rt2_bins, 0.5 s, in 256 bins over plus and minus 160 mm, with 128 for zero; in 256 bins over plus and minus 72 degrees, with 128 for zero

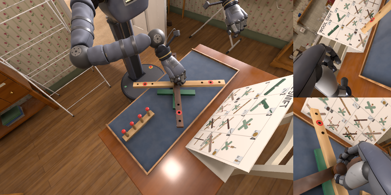R 578 -140 134, 0 4 -100, 100 -3 0, 23, tips 14 27 124, 24 64 125, 6 66 125, -10 43 56, -22 42 51. L 628 220 186, 38 0 -93, -71 65 -29, 22, tips 16 -21 107, 17 -72 108, 6 -43 74, -10 -40 66, -22 -39 59. Base. Camera 835 -473 659, -47 26 -85, 66 73 -14

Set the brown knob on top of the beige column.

0 128 127 128 128 128 36 234 128 128 128 128 128 128 128 128 128 128 128 128 128 128 128 128 128 128 128 128 128 197 128 128 128 128 128 128 128 128 128 128 128 128 128 128 128 128 128 128
